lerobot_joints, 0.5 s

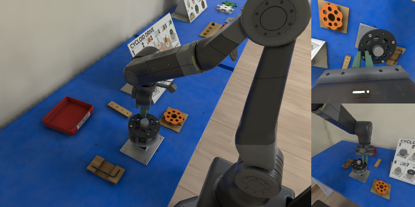R joints 1 25 99 0 55 160, 466 -70 137, 0 0 -100, -33 94 0, 12. Torso joints 414. Base. Camera 219 444 736, 27 -67 -69, -89 -45 9
{"j1.pos": 0.7, "j2.pos": 25.0, "j3.pos": 99.4, "j4.pos": 0.1, "j5.pos": 55.4, "j6.pos": 160.2, "grip.pos": 11, "t1.pos": 414.4, "forward.pos": 0.0, "left.pos": 0.0, "turn_left.pos": 0.0}

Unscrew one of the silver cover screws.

{"j1.pos": 0.0, "j2.pos": 25.7, "j3.pos": 98.1, "j4.pos": 0.0, "j5.pos": 56.1, "j6.pos": 160.8, "grip.pos": 0, "t1.pos": 414.4, "forward.pos": 0.0, "left.pos": 0.1, "turn_left.pos": 0.0}
